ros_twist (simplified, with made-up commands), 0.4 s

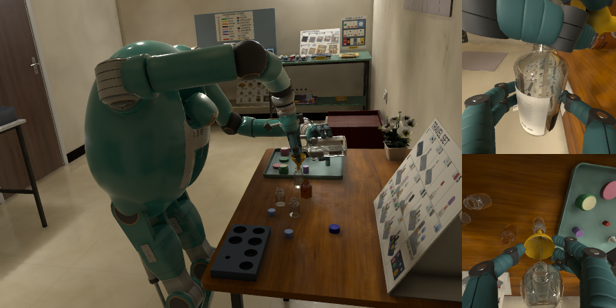R 409 149 119, 19 7 -98, -22 98 3, 41, tips 0 -29 145, 12 27 146, -12 30 147. L 500 174 141, 45 -90 0, 1 1 -100, 58, tips 0 39 145, 12 -37 147, -12 -37 147. Base. Camera 627 -1092 587, -32 88 -34, 95 31 -8

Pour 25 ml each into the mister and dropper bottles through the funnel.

right_twist: {linear: {x: 0.000, y: 0.000, z: 0.000}, angular: {x: 0.00, y: 0.00, z: 0.00}}
right_gripper: {position: 0.026}
right_thumb: {thumb_x: 0.000, thumb_y: 0.000, thumb_z: 0.000}
right_index: {index_x: 0.000, index_y: 0.000, index_z: 0.000}
right_middle: {middle_x: 0.000, middle_y: 0.000, middle_z: 0.000}
left_twist: {linear: {x: 0.003, y: 0.001, z: -0.016}, angular: {x: -0.04, y: 0.19, z: 0.00}}
left_gripper: {position: 0.044}
left_thumb: {thumb_x: 0.000, thumb_y: 0.000, thumb_z: 0.000}
left_index: {index_x: 0.000, index_y: 0.000, index_z: 0.000}
left_middle: {middle_x: 0.000, middle_y: 0.000, middle_z: 0.000}
cmd_vel: {linear: {x: 0.000, y: 0.000}, angular: {z: 0.000}}
